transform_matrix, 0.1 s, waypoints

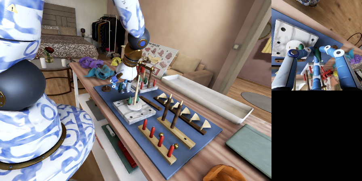R 388 124 136, 0 35 -94, -2 94 35, 17, tips 0 -16 146, 14 8 146, -14 8 146. Base. Camera 129 -324 408, 54 70 -47, 82 -55 14
matrix: -1.000 -0.024 -0.001 0.388 -0.022 0.936 0.353 0.124 -0.008 0.352 -0.936 0.136; gripper: 0.017; thumb: 0.000 -0.016 0.146; index: 0.014 0.008 0.146; middle: -0.014 0.008 0.146
base: 0.000 0.000 0.000

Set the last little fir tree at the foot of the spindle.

matrix: -1.000 -0.003 -0.009 0.398 -0.006 0.922 0.386 0.048 0.008 0.386 -0.922 0.143; gripper: 0.002; thumb: 0.000 -0.009 0.143; index: 0.004 0.003 0.141; middle: -0.004 0.003 0.141
